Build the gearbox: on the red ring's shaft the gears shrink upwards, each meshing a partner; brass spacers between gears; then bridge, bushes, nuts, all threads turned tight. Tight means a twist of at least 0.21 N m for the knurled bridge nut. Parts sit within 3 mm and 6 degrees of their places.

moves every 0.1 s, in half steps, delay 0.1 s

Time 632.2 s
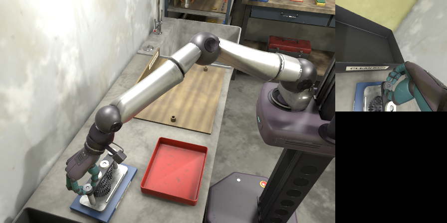C543 R440678358500600499417500444020t515528624i524563626m505563625r490540557l478542551e529600429

R502498502500524500500r500502499
R502498502500524500500
R504498502500522500500
R504498502500522500500
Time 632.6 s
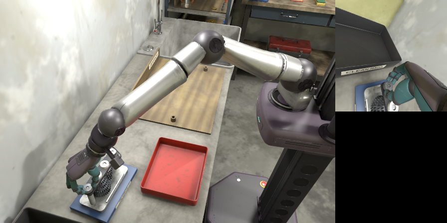C543 R440678358500600499410500456020t514528624i524563626m505563625r490542556l478542551e531596424

R502498502500522500500t503522493i498489496r500501500
R502498502502522500500t503525491i498487495m500488495
R502498502502522500500t504528489i498486495m500487494
R502496502500522502500t504529489i498485495m500486494
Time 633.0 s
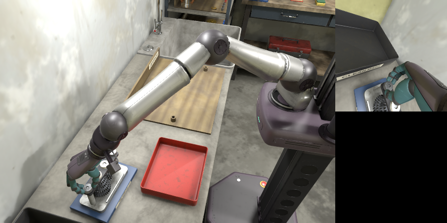C543 R440678358501600500405500469019t514529624i524563625m505563625r490543556l478542551e532594419

R502496502500522502500t505529489
R502496502500522500500
R502498502500522500500
R502498502500522500500
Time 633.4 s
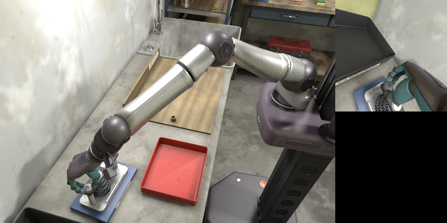C543 R440678358500600499402500483019t513529624i525562625m505563625r490543556l478542551e534592414

R502496502500522500500
R502496502500524500500
R502496502500524500500
R502496502500522500500
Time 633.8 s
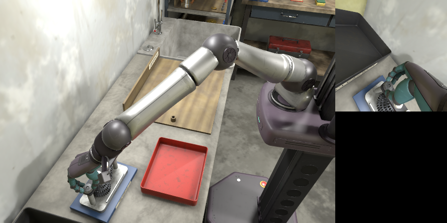C543 R440678358500600499400500497019t512529624i525562625m505563625r490543556l478542551e536592410

R502496502500522502500t508529489
R502496502500522502500
R502496502500524500500
R502496502500522500500
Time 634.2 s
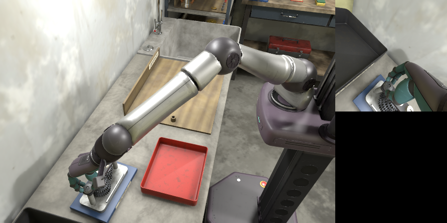C543 R440678358500600499401500510019t512529624i525562625m505563625r490543556l478542551e537593405

R502496502500522500500e499518484
R502496502500518500500t510530489
R502496504500514500500
R504496504500510500500
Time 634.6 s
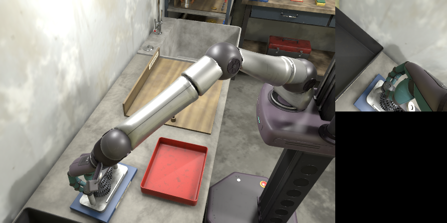C543 R440678358500600499402500521019t513529624i525562625m506563626r490543556l478542551e537595403

R504496504500508500500
R504498504500508500500
R502498504500508500500
R502498504500508500500
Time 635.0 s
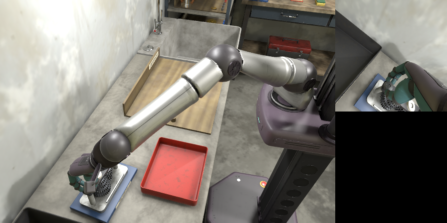C543 R440678358500600499403500526019t514529624i525562625m506563626r490543556l478542551e537596402

R504496504500508500500
R504496504500508500500
R502498504500510500500
R502498504500510500500
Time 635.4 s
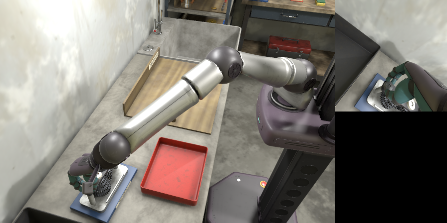C543 R440678358500600499405500530019t514529624i525562625m506563626r490543556l478542551e537597401

R504496504502508500500t510530488i496486494m500485493
R504498504502508500500
R502498504500508500500
R504498504500510500500
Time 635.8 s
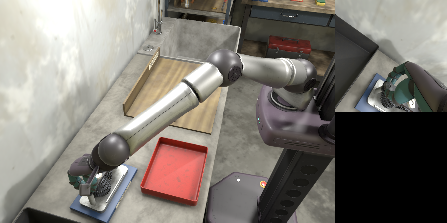C543 R440678358500600500406500534019t515529624i524562625m506564626r490543556l478542551e537598400

R504498504500510500500
R504498504500508500500
R504498504500508500500
R502498504500508500500
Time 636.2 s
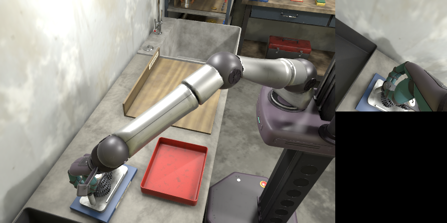C543 R440678358500600500408500539020t515529624i524562625m507564626r490543556l478542551e537599399

R502498504500510500500
R502498504500510500500
R504498504500510500500
R504498504500508500500
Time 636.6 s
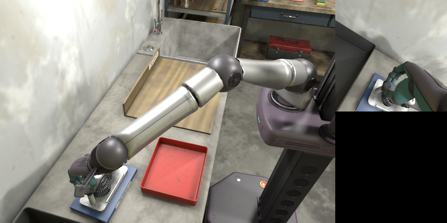C543 R440678358500600500410500543020t515529624i524562625m507564626r490543556l478542551e537601397

R504498504500508500500
R504498504500508500500
R504498504500510500500
R504498504500510500500
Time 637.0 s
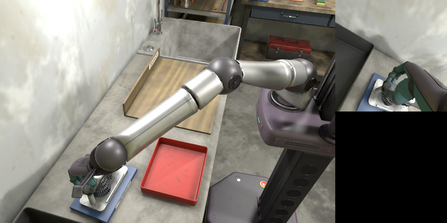C543 R440678358500600500412500547020t514529624i524562625m507564626r490543556l478542551e537602397

R504498502500498500500
hold
hold
hold
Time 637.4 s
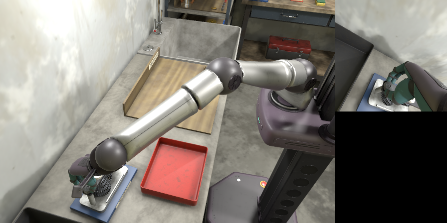C543 R440678358500600500411500546020t514529624i524562625m507564626r490543556l478542551e537602397

hold
R502498504500504500500
R504498504500508500500
R504498504500510500500
R504498502500510500500
R504498504500510500500
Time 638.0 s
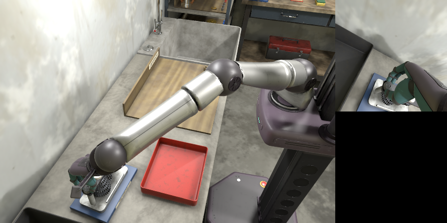C543 R440678358500600500413500549020t514529624i524562625m507564626r490543556l478542551e537604396

R504498504500510500500t511530488i498486496m499484493
R504498504500510500500
R504498504500510500500
R504498504500512500500
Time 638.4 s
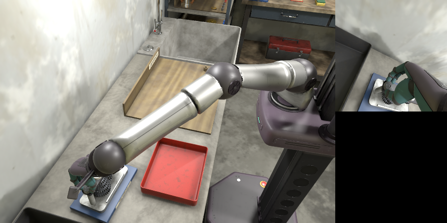C543 R440678358500600500415500553020t514529624i525562625m507564626r490543556l478542551e537606395

R504498502500512500500
R504498502500512500500
R504498502500510500500t512530487i496486494m498483492
Rt506529488i497487495
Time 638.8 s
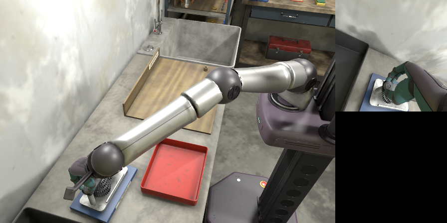C543 R440678358500600500419500558018t519529624i524561625m507564626r490543556l478542551e537609393

hold
R508498505t491518493m500485493
Ri498488496m500484494
hold
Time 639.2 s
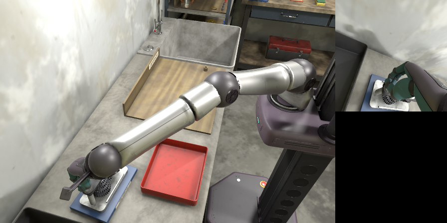C543 R439678358500600500420500560000t529551616i523557624m506560625r490543556l478542551e537610393

Rt490507498i498488496m499485494
Rt490509497i498487495m499484493
R506496504500500500500
Rt490510496i497486495m500483492
hold
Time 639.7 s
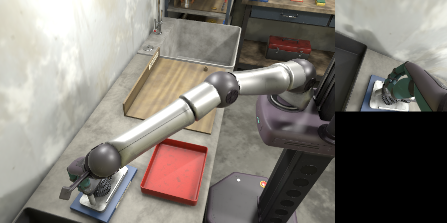C543 R438677359499600500420499560000t527551618i523557625m507557625r490543556l478542551e537611393

Rt492510495
Rt493511495i498484494m497486493
hold
hold
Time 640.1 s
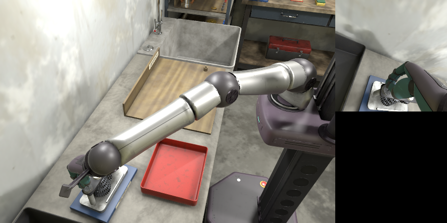C543 R438677360499600500420499560000t524551619i522557626m507554624r490543556l478542551e537611393

R504498502500500500500t494511494m498487494
Rt495510493i498485494
hold
Rt495509493i499486494
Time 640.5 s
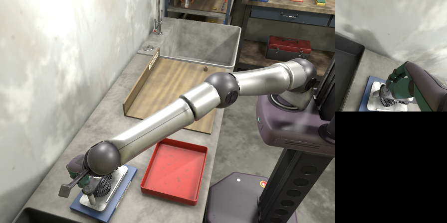C543 R438677360499600501420499560000t524550618i521557626m503549623r490543556l478542551e537611393

Ri499487495
R504498502500500500500t495509493
hold
Rt496508494i500489496
hold
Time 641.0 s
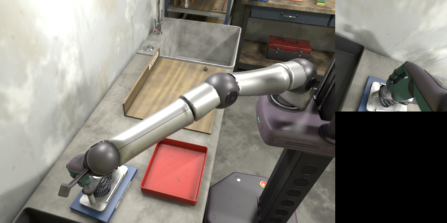C543 R438677361499600501421498561000t522549616i521555625m504547622r490543556l478542551e537612393

hold
Rt496507495i499491497m501495497
Rt495494500i500502501m502504500r500499502l500499501
Rt494475504i502518503m501518503r500498507l501499503
Rt495468505i502521503m500526503r500498506l501498507
Rt498475504i502520501m501523502l501498507
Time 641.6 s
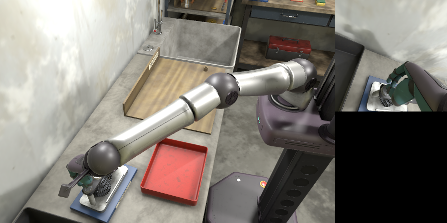C543 R438677360499600501420498560022t517531619i523570628m505563624r490541562l479540555e537612393

Rt498480504i501510499m501513501r500500502
Rt498486504i500503499r500500502l500500502
Rt498492503i500500499r500500502
R506496500t500502501i500499499r500500502
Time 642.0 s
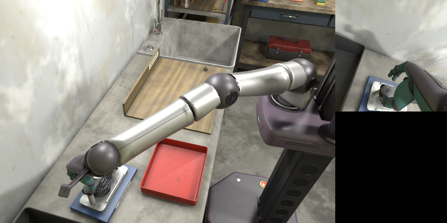C543 R438677360499600501420499560052t515510624i523579627m506576625r490541564l479539559e537612393

R514492493498500500500t500505500i500499499
R519488489498500498500i500499499
R515480491t500503500
R510478497
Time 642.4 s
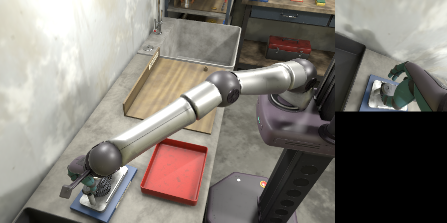C543 R440676358500600500420500560047t515515624i523577626m506576625r490541566l479539559e537609393

R504482502i500499500
Rt500501501
hold
Rt500501500
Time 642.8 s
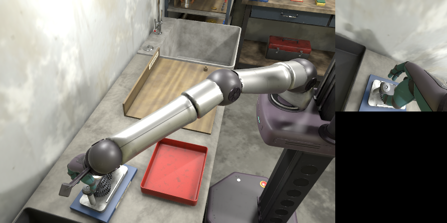C543 R440674358500600500420500560045t515517625i523577626m506576625r490541566l479539559e538609393

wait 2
R504500504498484500500t500502500i500497500m500497500
R504502504498468500500t500504499i500497499m500498499
R504500504500458500500t501514498i500493499m500493498r500500498l500500498
R504502502500456500500t500504500i500497500m500498500r500499500l500500499
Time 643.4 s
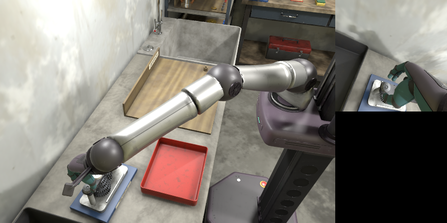C543 R440674358500600500414500550038t515520624i523573625m506574625r490541566l479539559e538601396

R504504502500456500500t501512498i500493499m500494499r500500498l500500498
R504504502498456502500t499494501i500502500m500502501r500500501l500500501
R504502502498456502500
R502502502500456502500
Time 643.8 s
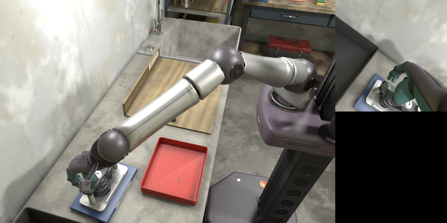C543 R440675358500600500403500525030t515526624i523570625m506571625r490540565l479539558e538594403

R502502502500456500500
R502504502500456500500
R504504502498456500500
R504504504498460500500
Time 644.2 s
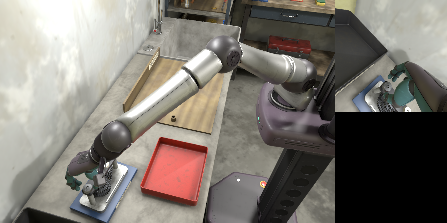C543 R440676358500600500400500497037t515521624i523572625m506573625r490540566l479539559e536591410

R502504504500472500500
R502504502
R504506502
hold
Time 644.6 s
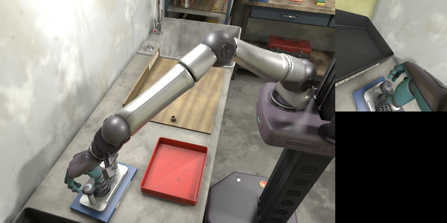C543 R440677358500600500402500481037t515521624i523572625m506573625r490540566l479539559e535592414

hold
R502498502
hold
hold
Rt500505500i500496500m500495500
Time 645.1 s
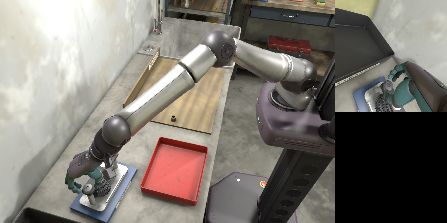C543 R440678359500600500402500481037t515521624i523572625m506573625r490540566l479539559e535592414

hold
R502498500t500505500i500496500m500495500
Rt500504500i500496500m500495500
Rt500504500m500495500
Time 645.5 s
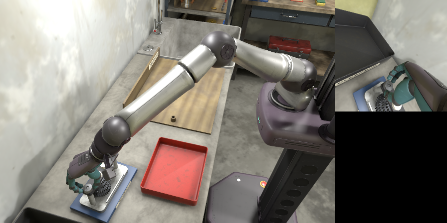C543 R440678358500600500402500481026t515526624i523567625m506566625r490540566l479539559e535592414

R502498502t500499500i500496500m500495500
Ri500496500m501500500
Rt501501500i500501500m500499499
Rt501513498i500496499m500494498r500500499l500500499
Rt502521494i499492497m499490496r500500497l501500497
Rt502518495
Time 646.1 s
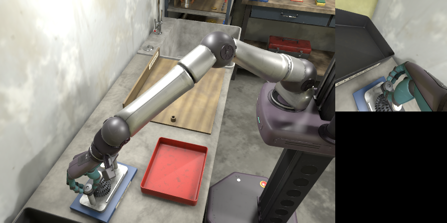C543 R440678358500600500402500481022t515528624i524565625m506564625r490540565l479539559e535592414

R502498502498504500500t502520493i499491497m500489495r500500497l501501497
R502498502498508500500r500500497
R502496502500510500500m500490496l500500498
R502496500500510500500r500500497l500500498
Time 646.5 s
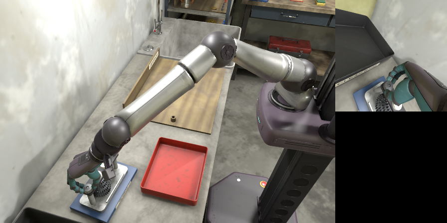C543 R440678358500600499401500484020t515529624i524564625m507564625r491540561l479540555e535592413

R502496500500512500500
R502496502500512502500t503523492i498490497m499488495r499501497l500501498
R502496502500512502500t504525491i498489497m499487495l500501498
R502496502500510500500t505528490i497488496m499486494
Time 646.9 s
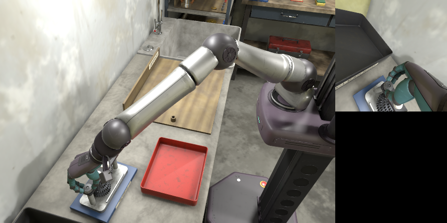C543 R440678358500600500400500491020t513529624i524563625m506564625r490541558l479541553e536592410

R502496502500508500500r500501499l500501499
R502498504500506500500m500485494
R502498504500506500500r500501499
hold
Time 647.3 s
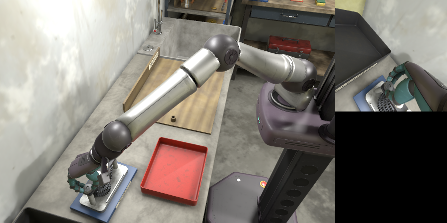C543 R440678358500600499400500496020t513529624i523563625m506564625r490542557l478542551e536592409

R502498504500504500500
R502498504500504500500
R502498502500504500500
R502498502500504500500t507528489r500501499
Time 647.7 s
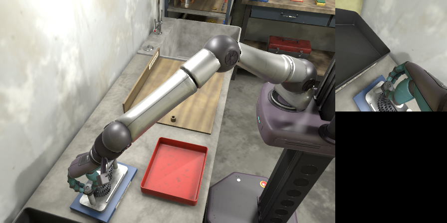C543 R440678358500600500400500498020t513529624i523563625m506564625r490542556l478542551e536592408

R502498504500504500500
R502498504500506500500
Re498506500
R502498502500506500500
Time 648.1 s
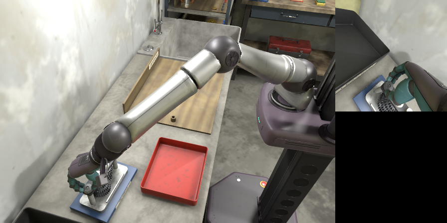C543 R440678358500600499400500500020t513529624i523563625m507564625r490543556l478542551e536593408

R502498504500508500500
R502498502500508500500
R502498502500508500500
R502498502500506500500t509528489m499485493
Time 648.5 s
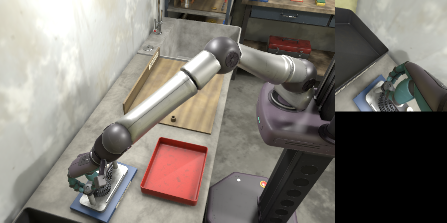C543 R440678358500600499400500504020t512529624i523563625m507564625r490543556l478542551e537593407

R502498504500506500500
R502496504500506500500
hold
R502498502500504500500
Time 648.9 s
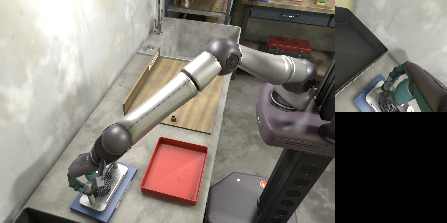C543 R440678358500600500400500507020t512529624i523563625m507564625r490543556l478542551e537593406

R502498502500504500500
R502498502500506500500
Rt510529489
R502496502500506500500
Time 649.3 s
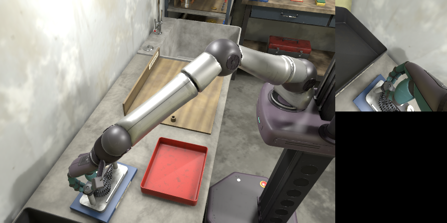C543 R440678358500600500400500509020t512529624i523563625m507564625r490543556l478542551e537594405

hold
R502498502500500500500
hold
Rt511529489
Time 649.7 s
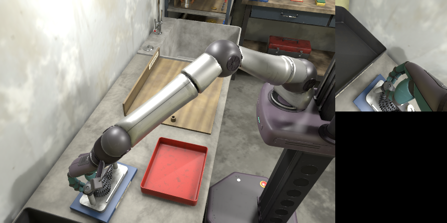C543 R440678358500600500400500510020t512529624i523563625m507564625r490543556l478542551e537594405

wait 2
Rt509524492i499490497m499488495
Rt503509498i499496499m499495498
Rt500499500i500501500m500501500
Rt500497500i499503500m500503500
Rt500496500i500505500m501505500
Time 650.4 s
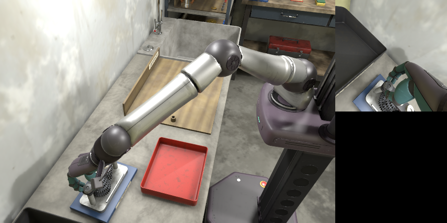C543 R440678358500600500400500510024t513526624i523565625m507565625r490543556l478542551e537594405

Rt501491500i500511500m500510500r500499502l500500502
Rt502493500i500508500m500508500r500498506l500499503
Rt502496500r500499504l501497504
Rt501500500r500499507l501498505
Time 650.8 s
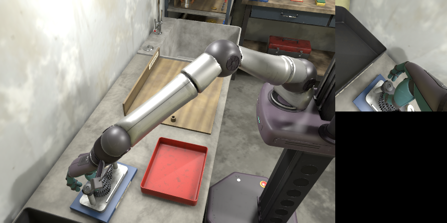C543 R440678358500600500401500510041t515519624i523574625m507574625r490541560l478540554e537594405

Ri500500501l500500503
Rl500500503
Rr500500502
hold
Rl500500501
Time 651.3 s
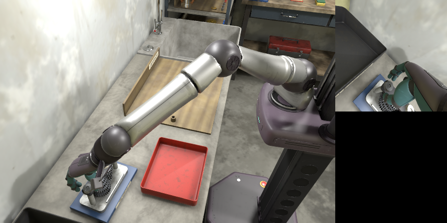C543 R440678358500600500401500510041t515519624i523574626m507575625r490540566l478539559e537594405

R504496502
R504486502
R504472502
R508454503
R514442507
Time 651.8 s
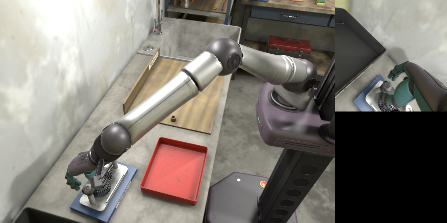C543 R441674358500600500401500510041t515519624i523574626m507575625r490540566l478539559e538592406

R533434518
R554430527
R572430533
R583430537
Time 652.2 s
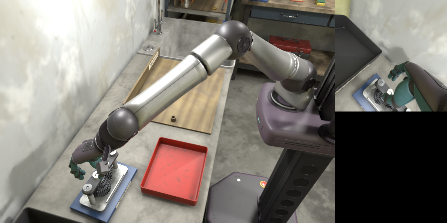C543 R448662362500600500401500510041t515519624i523574626m507575625r490540566l478539559e545578410

R583438539
R579446537
R570458534
R562468528
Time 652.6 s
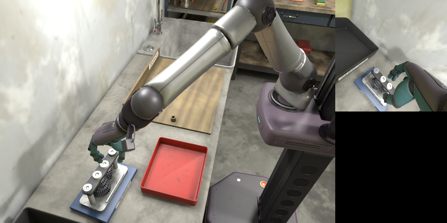C543 R462652368500600499401500510041t515519624i523574626m507575625r490540566l478539559e556563416

R550482525
R539494517
R525502512
hold
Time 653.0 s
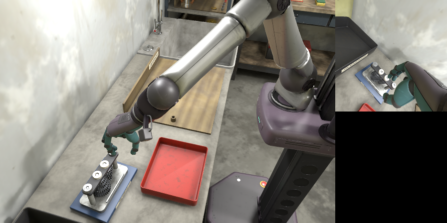C543 R470650372500600500401500510041t515519624i523574626m507575625r490540566l478539559e562558418

hold
hold
hold
hold
